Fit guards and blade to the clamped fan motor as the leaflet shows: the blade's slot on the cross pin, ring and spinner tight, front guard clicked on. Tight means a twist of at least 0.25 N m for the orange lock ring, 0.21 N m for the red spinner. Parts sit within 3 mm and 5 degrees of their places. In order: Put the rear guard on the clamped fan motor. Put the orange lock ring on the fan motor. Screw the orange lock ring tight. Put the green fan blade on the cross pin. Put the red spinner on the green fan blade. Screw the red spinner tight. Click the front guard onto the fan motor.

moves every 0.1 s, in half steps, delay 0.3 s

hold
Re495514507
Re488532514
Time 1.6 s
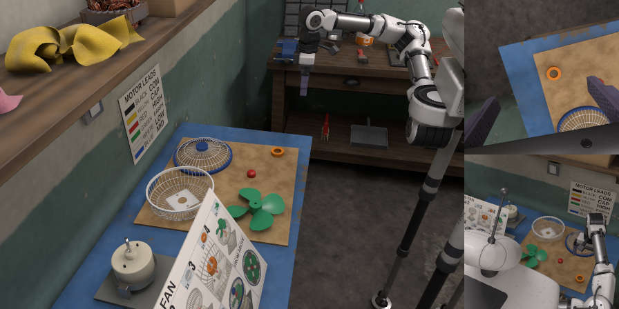C537 R556641534500600500477500403110e644605546

Re483544519
Re484534515
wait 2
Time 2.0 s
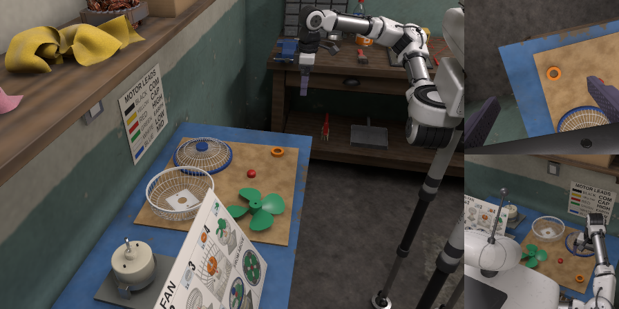C537 R556641534500600500477500403110e643608547

hold
B501501499
B504506498
B509512496
B514519494
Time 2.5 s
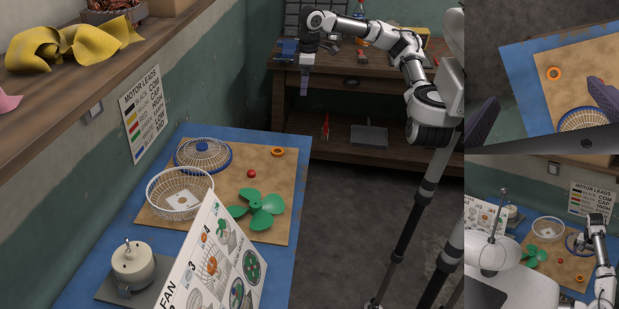C537 R556641534500600500477500403110e641612549

B519525491
B522531489
B525535488
B528538487
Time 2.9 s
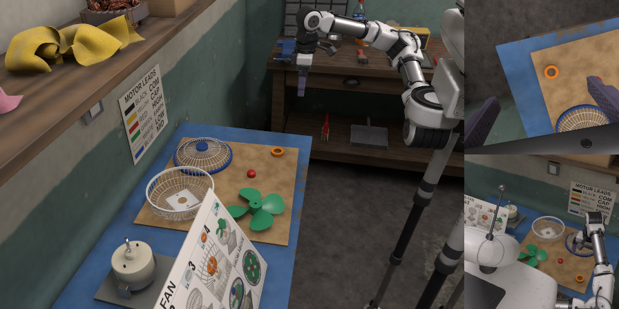C537 R553641532500600500476500403110e638612546

B531540486
B532542485
B531542484
B531542485
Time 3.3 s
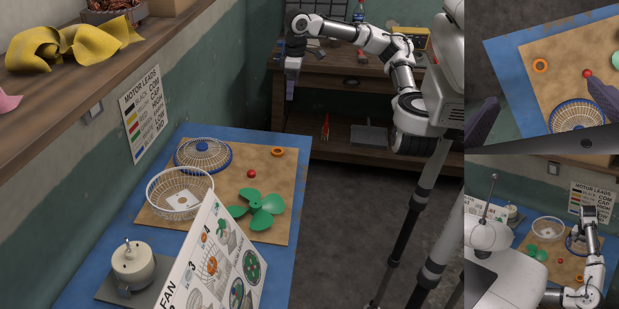C537 R543641525500600500473500404110e628612537

B530540486
B528537487
B524533488
B521529490
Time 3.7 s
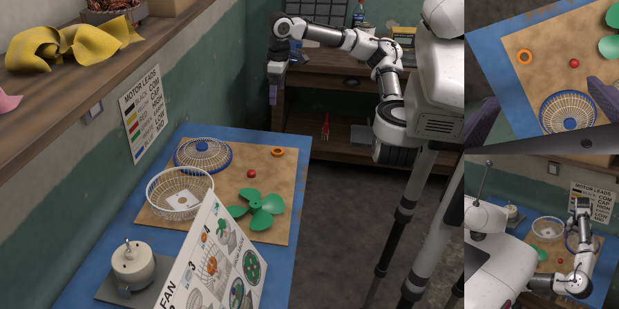C537 R529641518500600500468500405110e615612526

B517523491
B513517493
B508511496
hold
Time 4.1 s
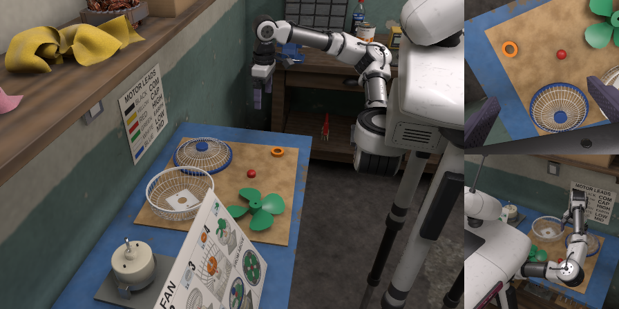C537 R518641512500600500465500406110e604612517

hold
hold
hold
hold
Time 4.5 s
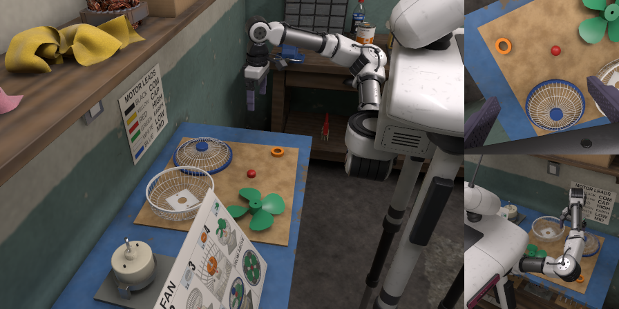C537 R514641510500600500464501407110e600612514

hold
hold
hold
R489506484500494500460
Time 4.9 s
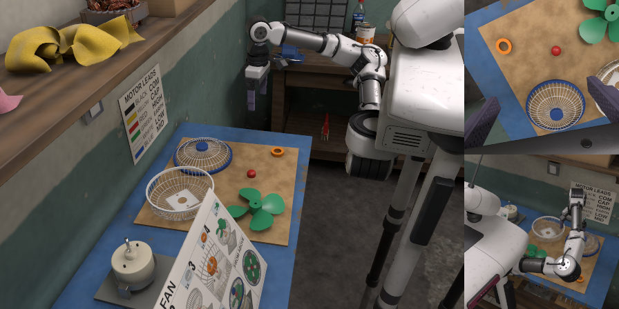C537 R514641511500600500464500407110e600612514

R476512468502484499460
R459520448502474499460
R449528434502468499460e444502508
R445534427502466499460e438504508
R442538425502464501469e431506506
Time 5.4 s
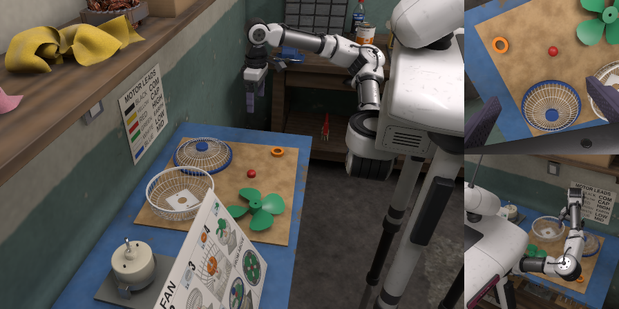C537 R512642507500600501469501405100e597613515

R442542425502464501500
R445544427502464501500
R445546429502464499500
R445548429502464501500e421514494
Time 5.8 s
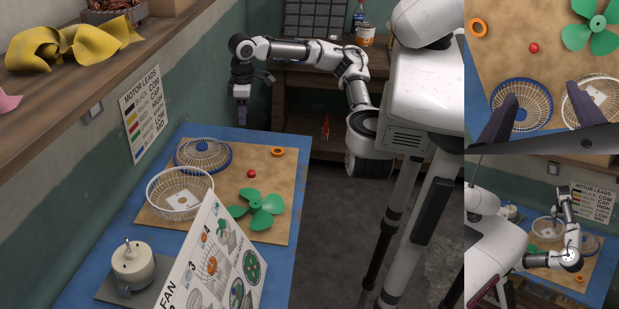C537 R500649493500600503492503400054e585614517

R445550429502464501500e424514491
R448552430502464501500e426516489
R448556432502464501500
R449558434502462501500
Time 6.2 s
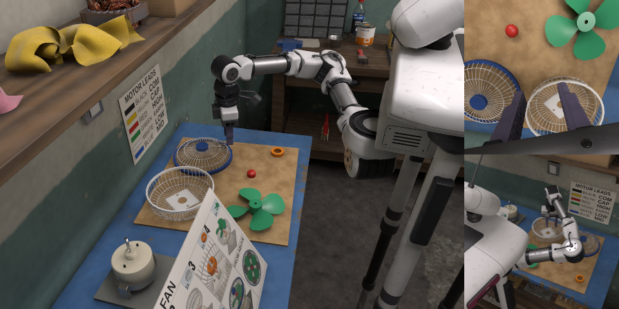C537 R489659478499600505518505402040e568617517

R449562436501462502500
R452564437501464504500e433530478
R457568442501466504500e439530477
R464568450501468504500e448530478
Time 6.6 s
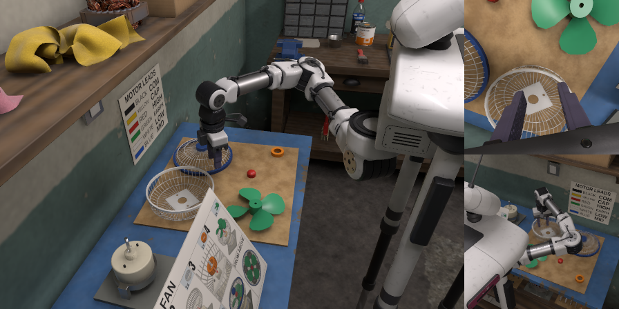C537 R478670464498600507544507410040e552621514

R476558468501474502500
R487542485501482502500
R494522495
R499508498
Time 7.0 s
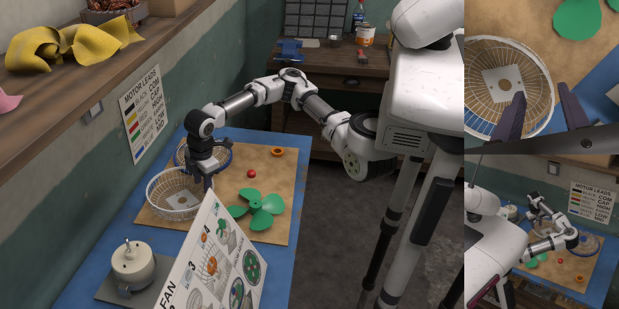C537 R469684452494600507565509424040e539628509

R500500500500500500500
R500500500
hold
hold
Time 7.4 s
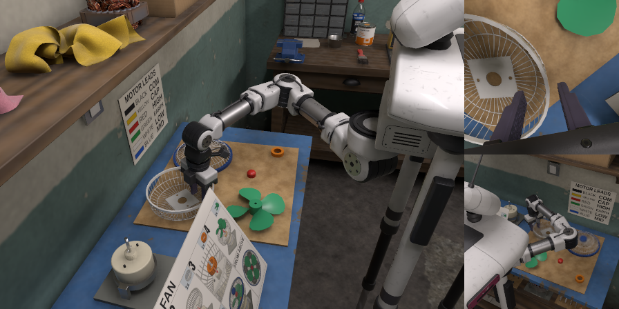C537 R467690450493600506570509430040e537631509

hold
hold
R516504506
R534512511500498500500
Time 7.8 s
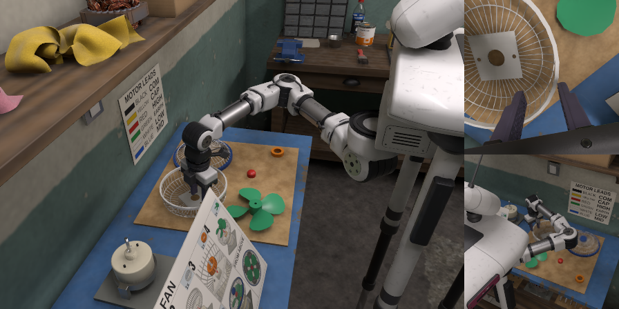C537 R467690450493600506570509430040e537631509

R553520516
R558526518500498500484
R541534513e534512517
R521540506e514510506
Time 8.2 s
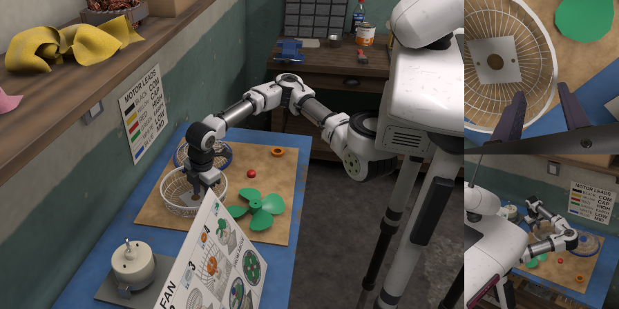C537 R470691451493600506571509430040e539632510

R506538500e500514500
R502532499
R500518500
R501508502
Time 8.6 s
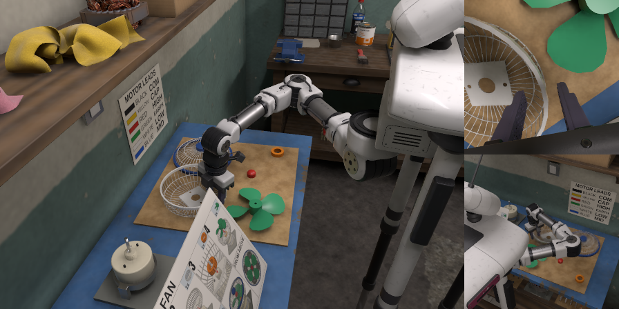C537 R479698453493600507571509431032e547635514

hold
R500500500500500500476
hold
hold
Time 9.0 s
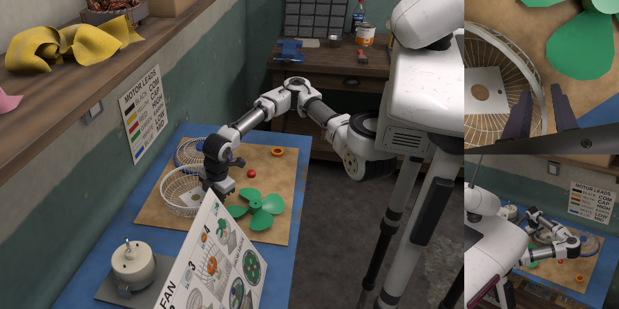C537 R479703454493600506571509431024e547637514

hold
hold
hold
hold
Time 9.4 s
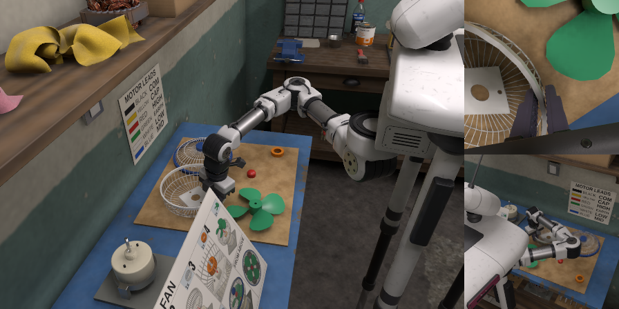C537 R479703454493600506571509431005e547637514

hold
R500482500500498500500
R500462500500492500500
R495452497500480500500
R493450496501468502500
R488452493501462502500
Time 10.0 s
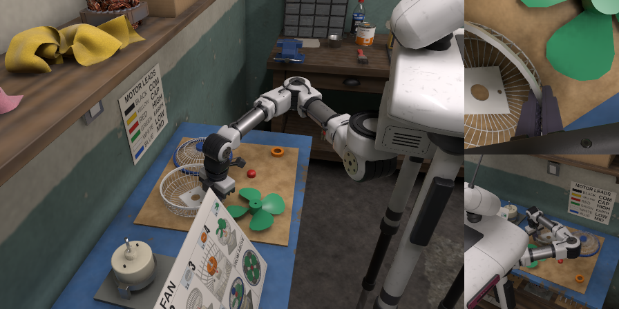C537 R479702453493600506572509431004e547637514

R484454490502462501500e489476493
R479456487502464499500e483478491
R476458484500464500500e480484489
R476460482501462502500e480488489
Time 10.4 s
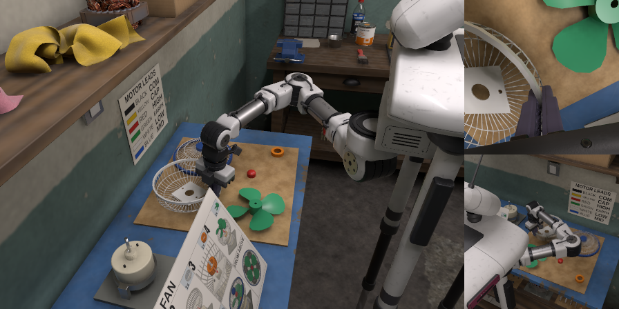C537 R478692453492600504584509447004e547633514

R474462483501462502500e477486486
R474462483501462502500e477488486
R471464481501464502500e475490485
R471466480501464502500e471488481
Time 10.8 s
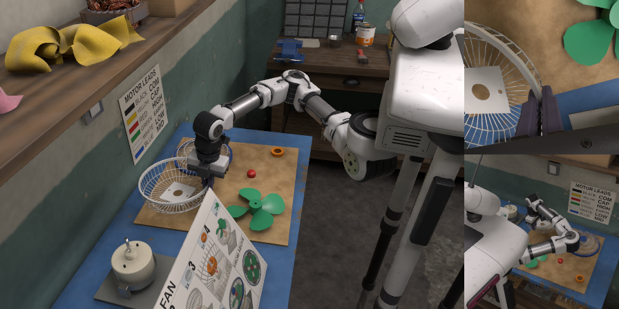C537 R473683449492600502595509472004e543630512

R469468480501464502500
R469468480501462502500
R468468478501462502500
R468470478501462502500
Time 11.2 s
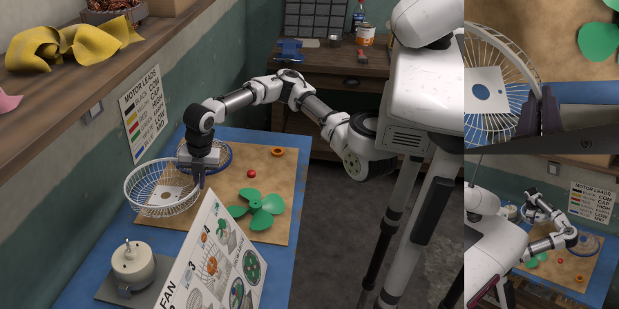C537 R467675445492600500600508498004e537627508

R466470477499462502500
R466472479499464502500e469488474
R466472479501464502500
R466474477501462502500
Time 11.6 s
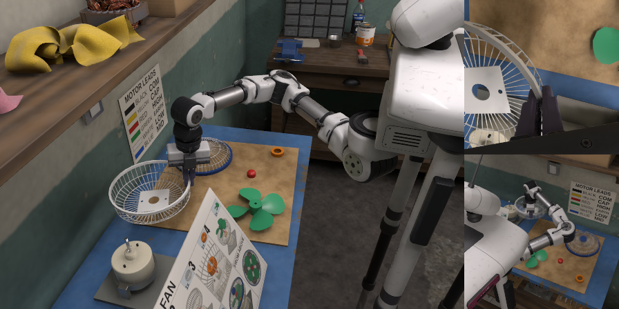C537 R461669441492600498596509526004e531626504

R465474475501462502500
R465476475501464502500
R463476475499464502500
R463478475498462501500e469492466
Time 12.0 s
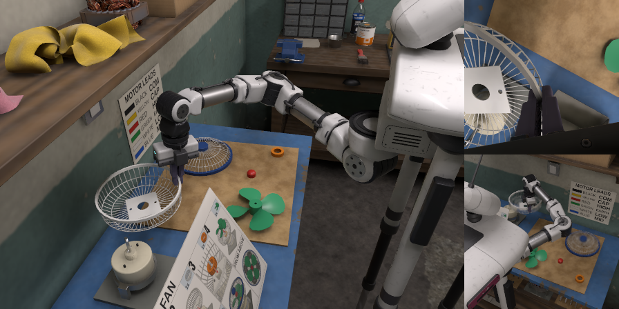C537 R454663436493600496585509551004e524625498

R463478475500462500500e468490462
R463480475501462502500e470492463
R463482475499464502500e470496463
R461484476499464502500e469496459
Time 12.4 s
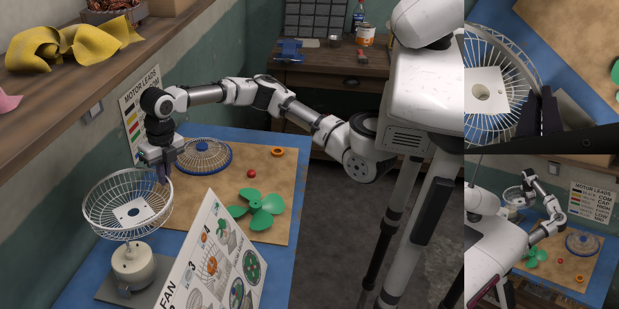C537 R446659431494600493568509573004e517624491

R461486474499462502500e468496455
R460492472501462502500e469498453
R463498474500464500500e472500454
R469510480498468501500e477506465
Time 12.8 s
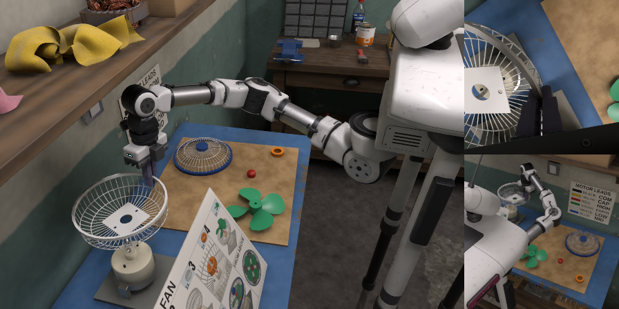C537 R439655426496600492546508588004e510623483

R479518485499472502500e483512478
R489514493499482502500e491510490
Re498504499
hold
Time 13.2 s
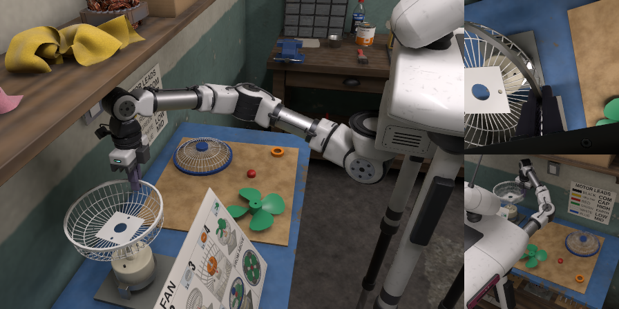C537 R431654421499600492521508597004e504623474

hold
R506512500496500499500
R510526499
R510538499496498499500
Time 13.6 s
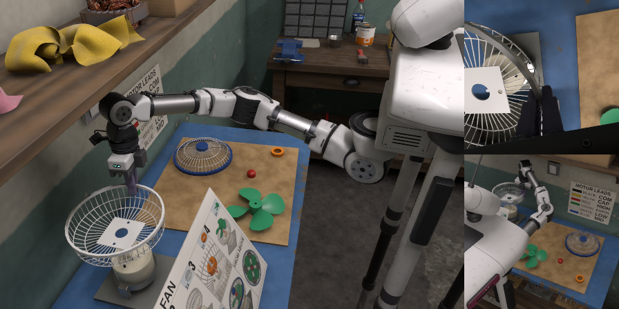C537 R430656420499600492513508599004e503624472

R506542498e507520517
R502546499498500501500
R502544499
R500538500
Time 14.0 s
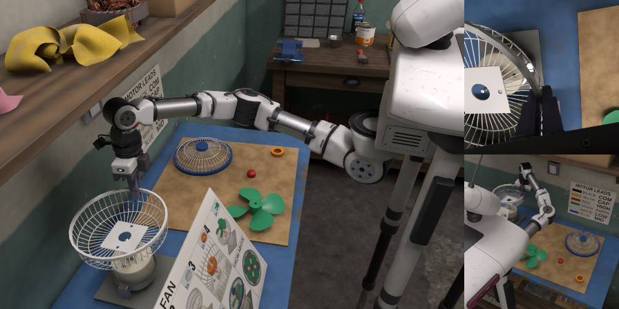C537 R431661420499599490513510599004e504627475

R500528500
R500516500
hold
hold
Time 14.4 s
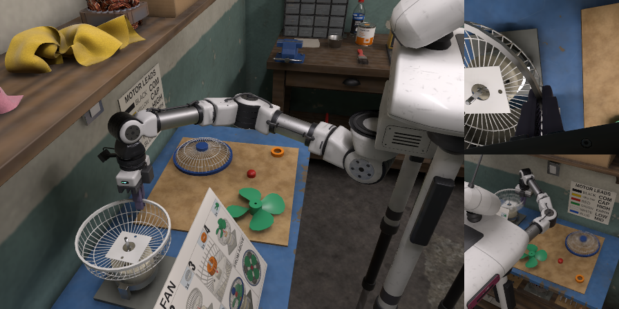C537 R431670420499599490513510599004e504632477

hold
R500506500
R499512498
R499518498
R500520500
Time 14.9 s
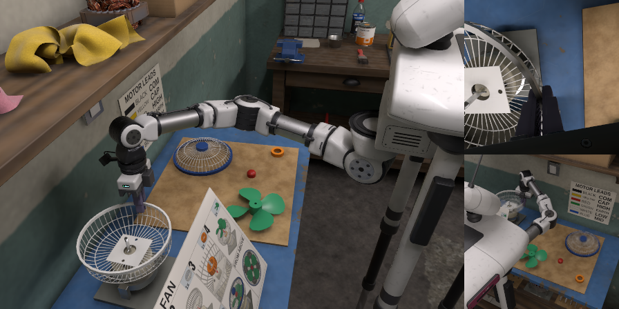C537 R431673420499599490513510599004e505633477

R500520500
R500518500
R500512500
hold
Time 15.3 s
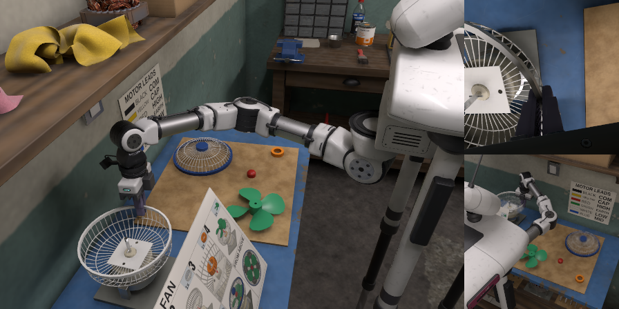C537 R431676420499599490513510599004e504635478

hold
hold
R499502498500500500526
hold
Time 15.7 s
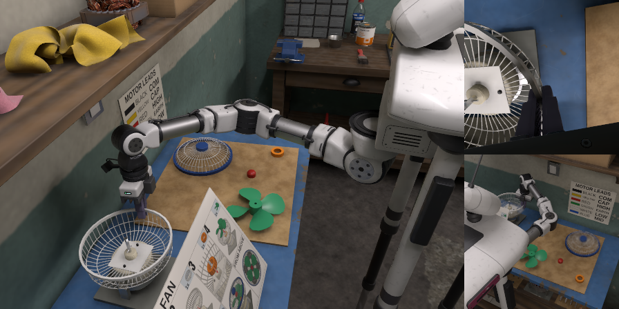C537 R431678420499599489513511599004e505637478

hold
hold
R500500500
hold
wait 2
